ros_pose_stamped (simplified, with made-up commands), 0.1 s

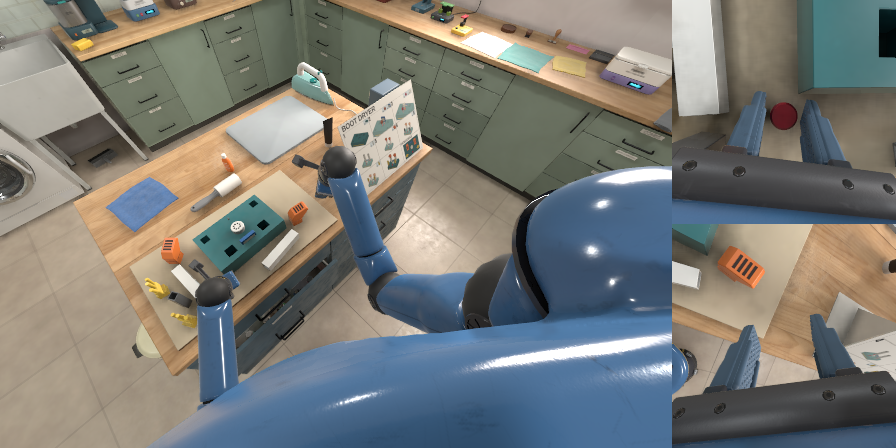R 589 -169 1106, 50 5 -87, 78 -46 42, 52. L 475 213 914, 48 14 -87, 28 -96 0, 37. Base. Camera 95 -25 1710, 49 -19 -85, -36 -93 0
right_pose: {position: {x: 0.5889, y: -0.1691, z: 1.1059}, orientation: {x: 0.824, y: 0.505, z: 0.232, w: 0.111}}
right_gripper: {position: 0.0518}
left_pose: {position: {x: 0.4746, y: 0.2126, z: 0.9135}, orientation: {x: -0.957, y: -0.135, z: -0.255, w: 0.037}}
left_gripper: {position: 0.0367}
base: {forward: 0.0000, left: 0.0000, turn_left: 0.000}

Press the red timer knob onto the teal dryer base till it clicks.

left_pose: {position: {x: 0.4746, y: 0.2126, z: 0.9137}, orientation: {x: -0.957, y: -0.135, z: -0.256, w: 0.037}}
left_gripper: {position: 0.0000}
base: {forward: 0.0000, left: -0.0001, turn_left: 0.000}
